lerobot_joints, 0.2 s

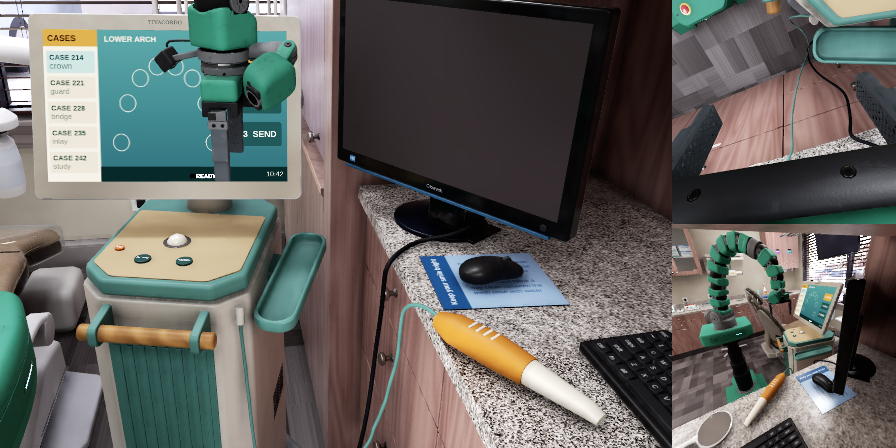R joints -42 7 -3 25 6 21 51, 373 333 1066, -1 0 -100, 17 98 0, 110. Torso joints 348. Camera 378 -520 1360, 16 89 -43, 99 -17 1
{"j1.pos": -41.7, "j2.pos": 6.6, "j3.pos": -2.5, "j4.pos": 24.6, "j5.pos": 5.8, "j6.pos": 20.7, "j7.pos": 50.7, "grip.pos": 100, "t1.pos": 348.3}

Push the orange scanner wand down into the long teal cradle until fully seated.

{"j1.pos": -36.4, "j2.pos": 7.5, "j3.pos": -2.2, "j4.pos": 24.4, "j5.pos": 4.7, "j6.pos": 20.0, "j7.pos": 51.2, "grip.pos": 100, "t1.pos": 348.3}
